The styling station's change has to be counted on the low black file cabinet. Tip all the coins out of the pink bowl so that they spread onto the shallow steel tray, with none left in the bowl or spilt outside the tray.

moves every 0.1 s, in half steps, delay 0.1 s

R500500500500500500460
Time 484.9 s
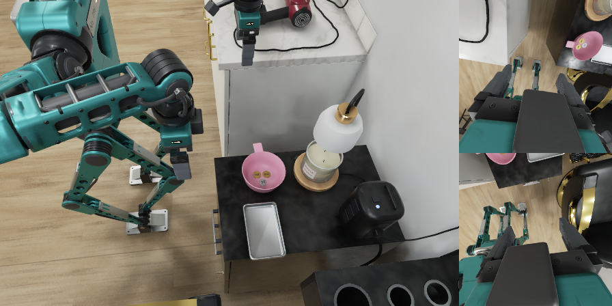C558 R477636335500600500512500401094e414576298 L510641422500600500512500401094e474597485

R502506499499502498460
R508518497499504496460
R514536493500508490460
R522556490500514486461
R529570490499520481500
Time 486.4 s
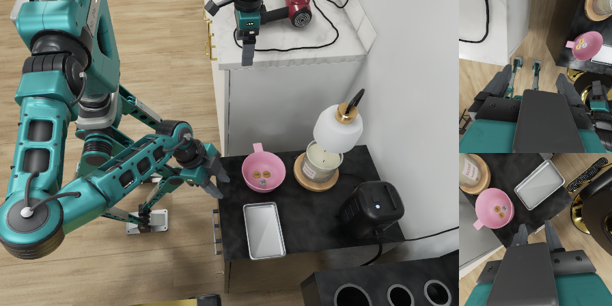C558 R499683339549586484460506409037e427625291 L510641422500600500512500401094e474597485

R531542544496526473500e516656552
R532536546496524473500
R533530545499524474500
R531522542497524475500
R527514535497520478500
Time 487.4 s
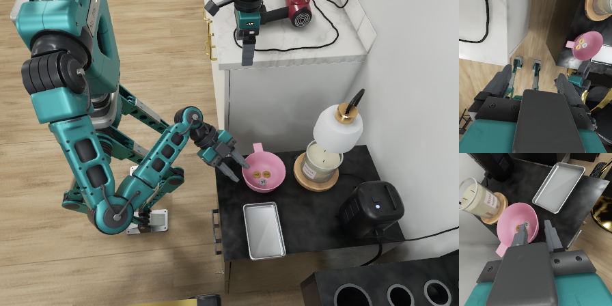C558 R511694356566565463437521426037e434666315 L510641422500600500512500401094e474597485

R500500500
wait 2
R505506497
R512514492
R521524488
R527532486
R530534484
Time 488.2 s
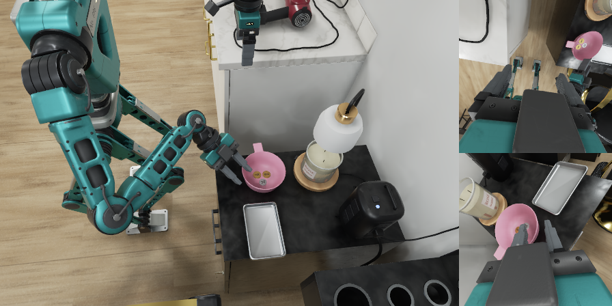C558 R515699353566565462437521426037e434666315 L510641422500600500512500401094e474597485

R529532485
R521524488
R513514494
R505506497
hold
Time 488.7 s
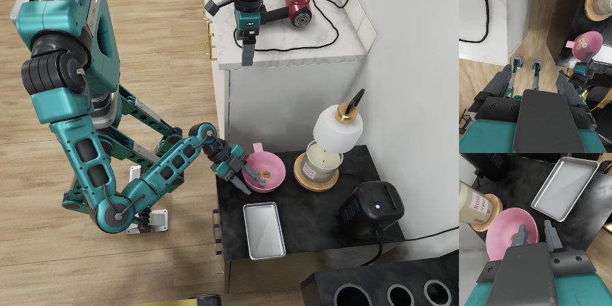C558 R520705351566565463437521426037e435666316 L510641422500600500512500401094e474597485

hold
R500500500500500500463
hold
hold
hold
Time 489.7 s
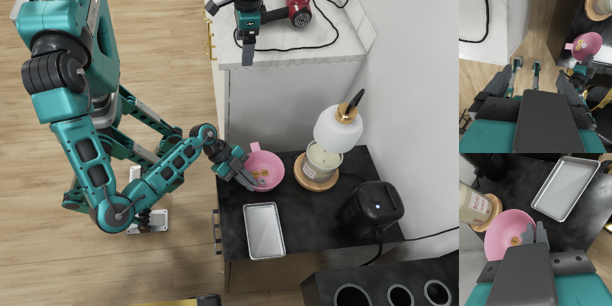C558 R520704351566565463437521426007e435666316 L510641422500600500512500401094e474597485

R500468500
R500454500
R500454500
R500466500
R500480500
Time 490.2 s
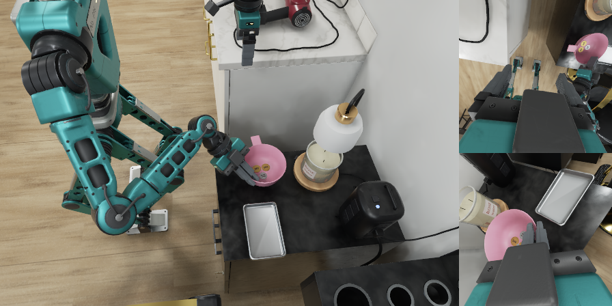C558 R520694351566565463437521426007e437664314 L510641422500600500512500401094e474597485

hold
hold
R502500499
R503498493497498502500
R504496488495496506500
R506494477491492511500
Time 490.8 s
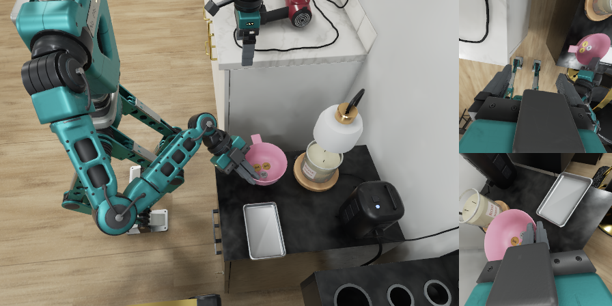C558 R520693350565566462437519425007e438663313 L510641422500600500512500401094e474597485

R508490463486488515500
R510488452482486520500
R513486448479484522500
R511486446479482522500e510456472
R511486449478482520500e506458474
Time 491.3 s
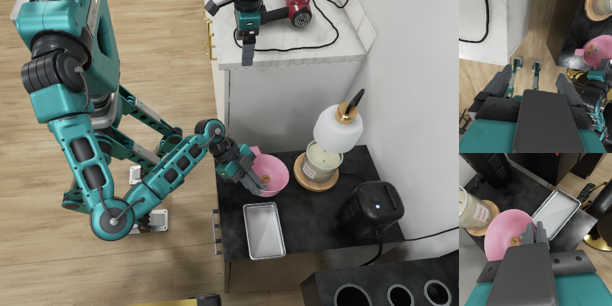C558 R523690338559570459446496416007e440653306 L510641422500600500512500401094e474597485

R510486452476482519500
R510486454475480517500
R510486454475478517500
R511486456477478516500
R512488458476478514500
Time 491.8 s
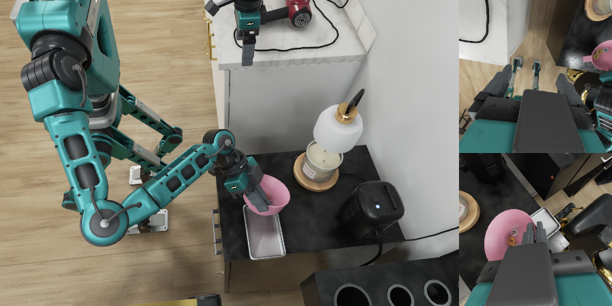C558 R526687325555570454466468411007e440644301 L510641422500600500512500401094e474597485

R511488459475478513500
R507490461475478513500
R507490461474478511500
R507490464472478509500
R506490467474478508500
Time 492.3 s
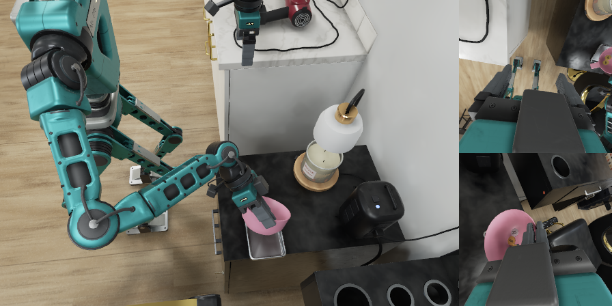C558 R528684314557564449490444418007e438638298 L510641422500600500512500401094e474597485

R506490469476480507500
R505492472480484506500
R504496481486488505500
R501498487491492501500
R499498496496496501500
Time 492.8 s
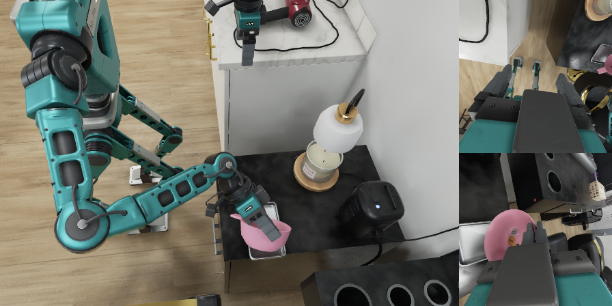C558 R530682307562558447506429429007e436634295 L510641422500600500512500401094e474597485

R500498500498500501500
hold
hold
R501500502497498499500
R502500506491496501500
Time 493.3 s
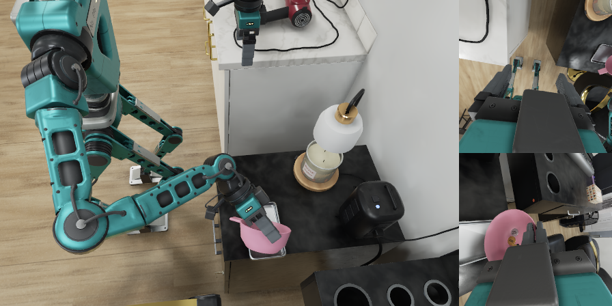C558 R530682306562557446507428431007e436634295 L510641422500600500512500401094e474597485

R504502512485496503500
R506502515480494502500
R506502520475490503500
R506502523471490503500
R507502524468490503500
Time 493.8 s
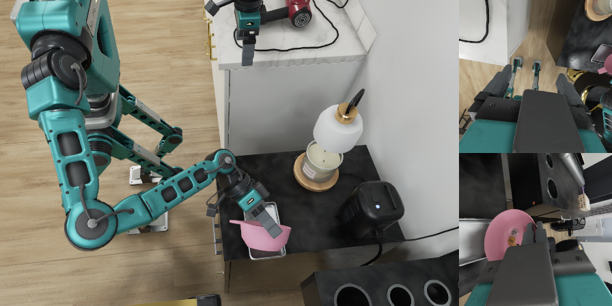C558 R531682311565547440513415448007e439640299 L510641422500600500512500401094e474597485

R505502525468490503500
R504500524468492503500
R505500521467494501500
R505500518467496501500
R504500517467498501500e519518521
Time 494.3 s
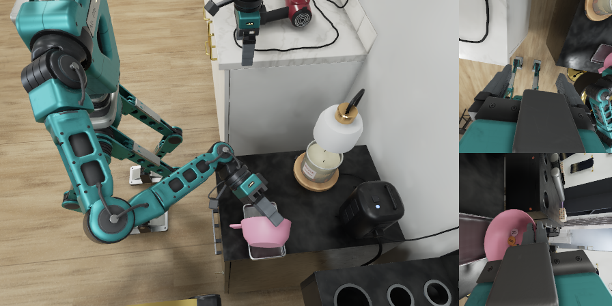C558 R532683317568530433518405475007e444647305 L510641422500600500512500401094e474597485

R504500512467500501500
R503502508467500501500
R504502509467500501500
R504500509467500501500
R503502508471500500500
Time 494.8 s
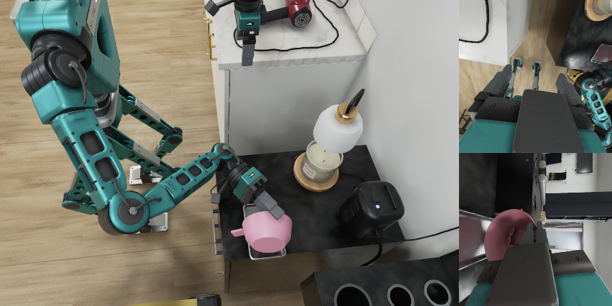C558 R533683320568508428519402507007e448652311 L510641422500600500512500401094e474597485

R502502506476500500500
R502502506481500501500
R501500504488500501500
hold
hold
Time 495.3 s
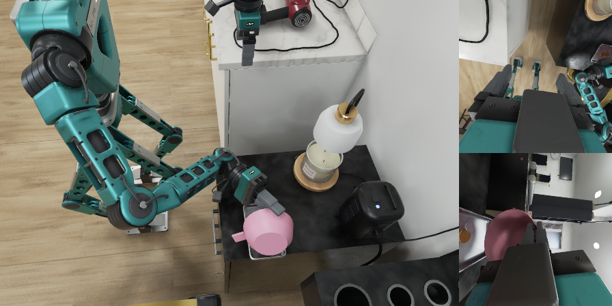C558 R534683321568495427519405524007e450655313 L510641422500600500512500401094e474597485

hold
R501496497503500501500
R501492497509500499500
R499488496517500500500
R497486492524500500500
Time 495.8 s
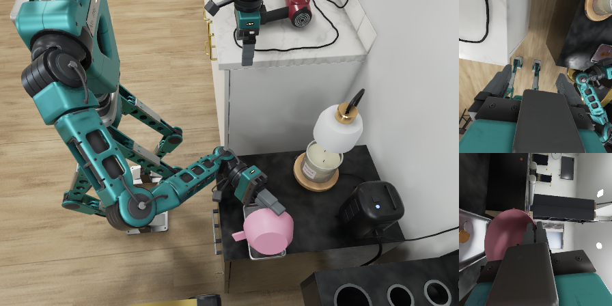C558 R534682321568500427519403517007e449653312 L510641422500600500512500401094e474597485

R496484491530500498500
R496486491533500499500
R495490489534500501500
R495494489536500499500
R495496486535502498500
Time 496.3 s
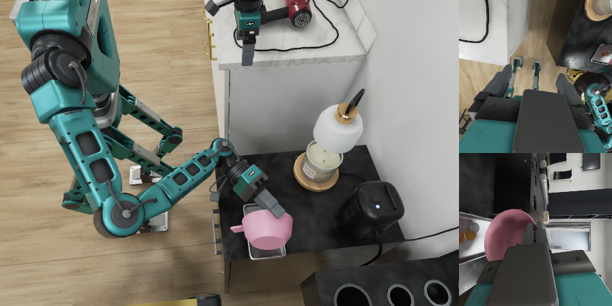C558 R532678318568525432518403483007e445647305 L510641422500600500512500401094e474597485

R494500485535504498500e487472477
R493502483535506498500
R494502477534508496500
R494506473534510496500
R491506472535510498500
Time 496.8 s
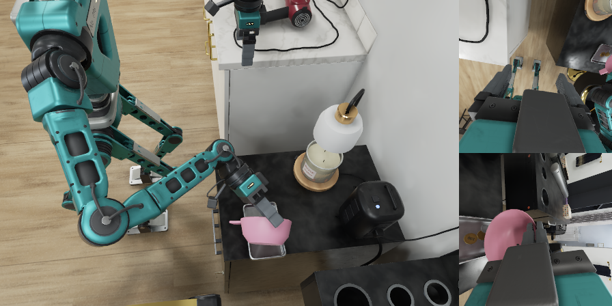C558 R531679312565545438513414451007e440640299 L510641422500600500512500401094e474597485

R491504477534510496500
R492504481534512496500
R494506492533514495500
R493508505530516494500
R492510517529518492500
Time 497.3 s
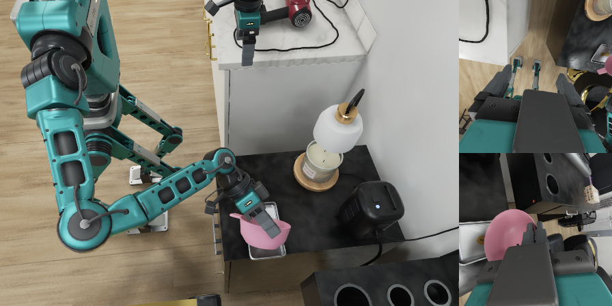C558 R529681309560559446502431428007e437635296 L510641422500600500512500401094e474597485

R495508528529520492500
R494510533526520492500
R493510536526522492500
R492512537526522489500
R493512539525522487500
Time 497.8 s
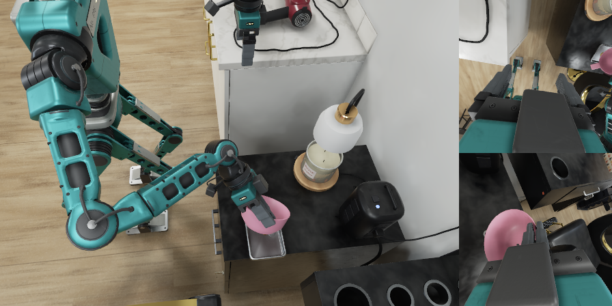C558 R527683318556567451481453414007e439641299 L510641422500600500512500401094e474597485

R491514543525522487500e509522513
R491514543524522486500
R489516541524522486500
R489518544526520485500
R490518546525520483500
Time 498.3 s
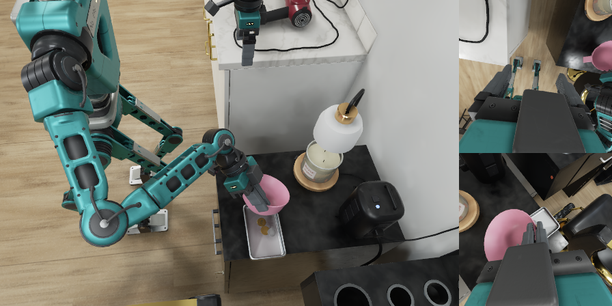C558 R524688330555571456458479412007e440648303 L510641422500600500512500401094e474597485

R488522547522520482500
R489526551522518480500
R490530553523516477500
R489532551521516478500
R490532548520516479500
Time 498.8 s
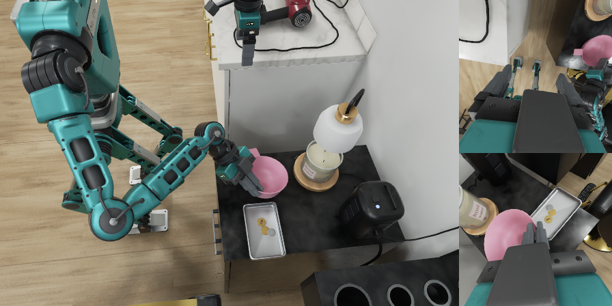C558 R521696345563568461440509420007e438660310 L510641422500600500512500401094e474597485

R491532540518512483500
R493532529513508487500
R497530517507506493500e495514513
R498526508
R499518503502500499500
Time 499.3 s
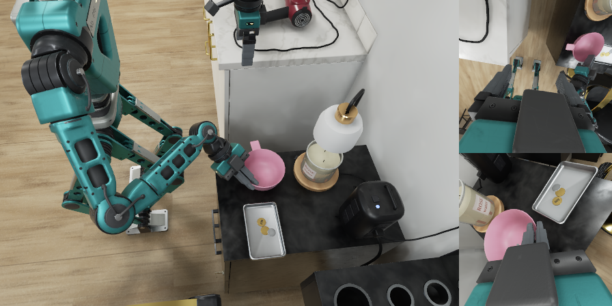C558 R520703351566565463437521425007e435666316 L510641422500600500512500401094e474597485

R498512501
R500504500
hold
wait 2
R500500500500500500530
hold
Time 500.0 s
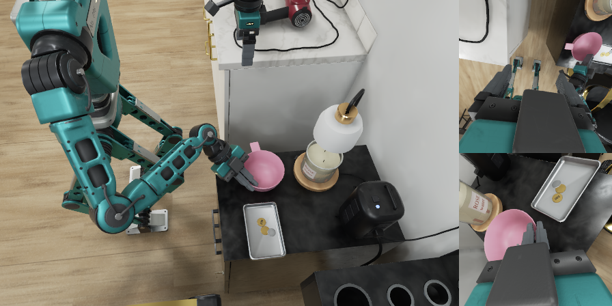C558 R520705351566565463437521425007e435666316 L510641422500600500512500401094e474597485

hold
hold
hold
hold
R497496502
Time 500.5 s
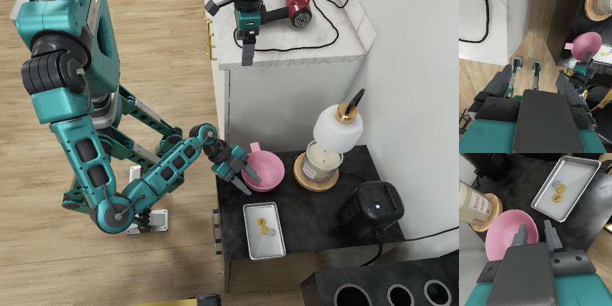C558 R520705351566565463437521425037e435666316 L510641422500600500512500401094e474597485

R489490505
R479478512
R468466520
R465460531
R473462545
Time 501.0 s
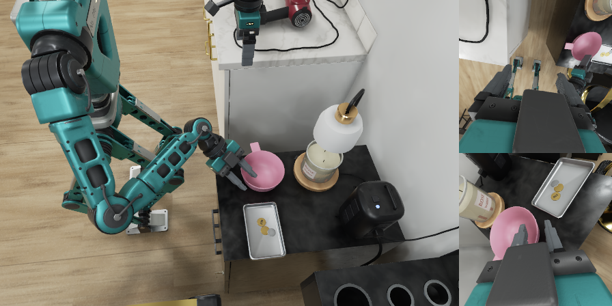C558 R513698355566565463437521425037e434667316 L510641422500600500512500401094e474597485

R485464556
R496468566e538524552
R503476561e538520552
R505484545e527514540
R503492525
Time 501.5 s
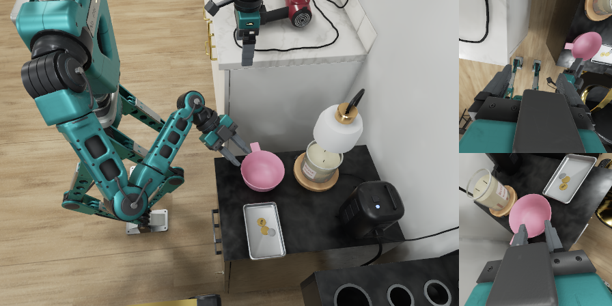C558 R512691370566565463437521425037e442672328 L510641422500600500512500401094e474597485

R501496509
hold
hold
hold
hold
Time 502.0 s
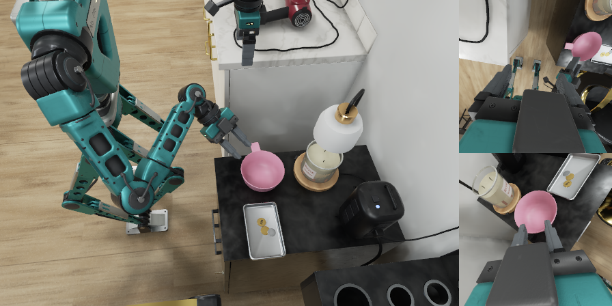C558 R512690372566565463437521425037e443673329 L510641422500600500512500401094e474597485

hold
hold
hold
hold
hold
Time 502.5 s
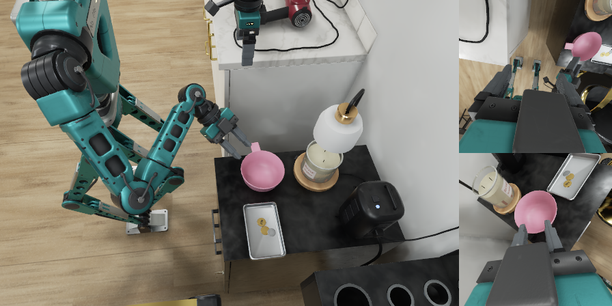C558 R512690372566565463437521425037e443673329 L510641422500600500512500401094e474597485

done
